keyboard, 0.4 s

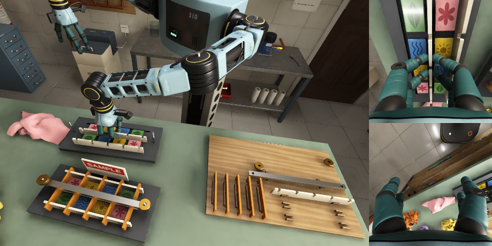R -421 404 759, 0 100 0, 80 0 -60, 112, tips 19 -66 131, 19 66 131, -19 66 131, -19 -66 131. L -230 591 456, 0 100 2, -13 2 -99, 5, tips 19 10 130, 19 -11 131, -19 -10 132, -19 11 131. Base. Camera 1500, 6 75 66, 100 -7 0

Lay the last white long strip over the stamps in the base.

L> d16 r36 s5 z21 thumb 0 10 0 index 0 -8 0 middle 0 -10 -1 ring 0 8 0
